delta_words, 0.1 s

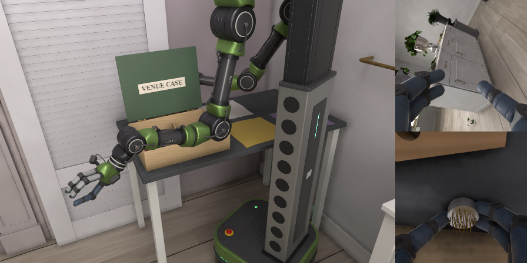R -119 693 1455, 13 96 -23, 81 4 59, 33, tips 0 -24 145, 12 26 146, -12 25 147. L -389 570 693, -68 21 -70, -8 93 36, 44, tips 0 31 146, 12 -30 147, -12 -30 146. Base. Camera 715, -2 46 89, 100 4 0

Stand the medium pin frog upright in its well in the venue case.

R up 8 away 3 close 15t500520492i500481494m500483495 L right 0 tipaway 0 open 1t500500500i500499500m500499500 B500500500
